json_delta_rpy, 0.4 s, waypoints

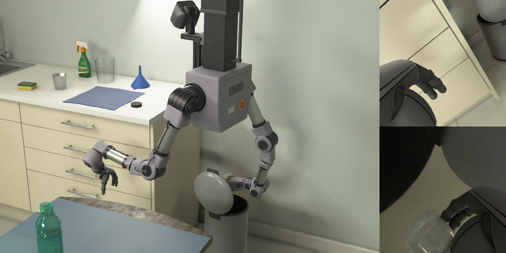R 158 -389 470, 82 -56 -12, 54 82 -17, 50, tips 14 13 124, 23 78 125, 5 77 126, -12 43 56, -28 40 51. L 478 236 598, 0 0 -100, -17 99 0, 82, tips 15 2 124, 25 -95 125, 5 -95 125, -11 -40 66, -27 -38 60. Base. Camera -1233 1990 1859, 53 -76 -36, -82 -58 1

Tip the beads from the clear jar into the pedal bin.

{"right": {"position": {"x": 7.4, "y": -14.6, "z": -1.0}, "rotation": {"roll": 23.8, "pitch": 3.4, "yaw": -4.6}, "grip": 0.36, "thumb": {"thumb_x": 5.4, "thumb_y": 47.2, "thumb_z": -16.0}, "index": {"index_x": -1.9, "index_y": -25.4, "index_z": -6.0}, "middle": {"middle_x": 0.0, "middle_y": -24.7, "middle_z": -8.8}, "ring": {"ring_x": 0.1, "ring_y": 0.1, "ring_z": 0.0}, "little": {"little_x": 0.2, "little_y": 0.1, "little_z": -0.1}}, "left": {"position": {"x": 0.7, "y": -0.2, "z": 0.1}, "thumb": {"thumb_x": 0.1, "thumb_y": -0.1, "thumb_z": 0.0}, "index": {"index_x": -0.4, "index_y": 0.0, "index_z": 0.0}, "middle": {"middle_x": 0.0, "middle_y": -0.5, "middle_z": -0.1}, "ring": {"ring_x": 0.0, "ring_y": 0.0, "ring_z": 0.1}, "little": {"little_x": 0.0, "little_y": 0.0, "little_z": 0.1}}, "base": {"forward": 0.1, "left": 0.1, "turn_left": 0.0}}
